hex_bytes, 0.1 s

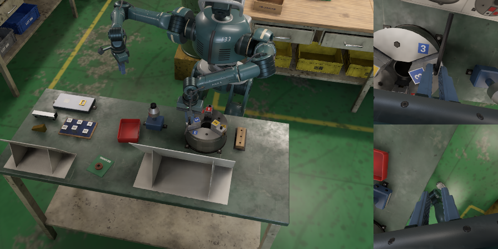R -317 1120 1342, -1 100 -1, -50 1 87, 22. L 22 1162 1045, 0 100 1, -97 -1 25, 12. Base. Camera 1326, 1 75 66, 100 -1 0

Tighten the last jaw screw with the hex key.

800800800800800800CD9800800800800800800FFF800800800
